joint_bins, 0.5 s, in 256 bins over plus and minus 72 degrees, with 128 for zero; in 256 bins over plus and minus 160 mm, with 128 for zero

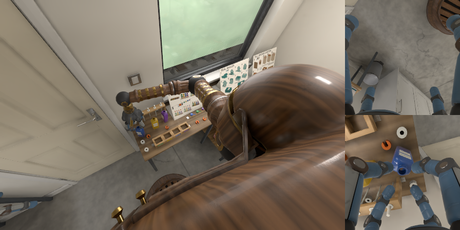R joints 36 66 -99 106 65 -89 48, 599 -67 982, 0 0 -100, 91 41 0, 54, tips 0 -37 179, 37 0 179, 0 37 178, -37 0 179. L joints -75 -66 103 137 82 -115 117, 365 516 1194, 0 0 -100, 0 -100 0, 195, tips 0 110 179, 110 0 179, 0 -110 179, -110 0 179. Torso joints 499. Base. Head -35 55. Camera 94 -38 1732, 47 -33 -82, -57 -82 0

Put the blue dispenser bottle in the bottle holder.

128 127 127 127 126 129 127 63 128 131 128 126 128 128 128 125 128 130 128 128 128 128 128 128 128 128 128 255 128 128 128 128 128 128 128 128 128 128 128 128 128 128 128 128 128 128
